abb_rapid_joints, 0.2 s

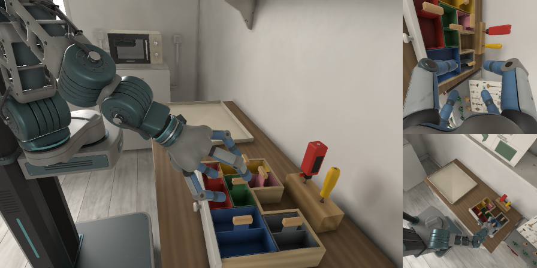R joints 107 -58 10 122 -30 7 18, 437 -390 244, 74 -9 -66, 38 -76 53, 84, tips 0 -52 157, 52 0 157, 0 51 157, -52 0 157. Torso joints 572. Base. Camera 267 -742 562, 25 84 -49, 97 -26 5
MoveAbsJ [107.0,-58.2,9.6,122.4,-30.3,6.8,18.5], vmax, fine, tool0;
g_MoveTo 83.9;
Set_thumb [0.0,-51.5,157.3];
Set_index [51.6,0.0,157.4];
Set_middle [0.0,51.4,157.5];
Set_ring [-51.5,0.0,157.3];
Set_torso [571.8];
Set_base [0.0,0.0,0.0];

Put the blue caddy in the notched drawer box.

MoveAbsJ [112.7,-61.2,3.4,127.5,-32.5,8.8,17.5], vmax, fine, tool0;
g_MoveTo 84.0;
Set_thumb [0.0,-51.6,157.2];
Set_index [51.7,0.0,157.4];
Set_middle [0.0,51.8,157.4];
Set_ring [-51.6,0.0,157.2];
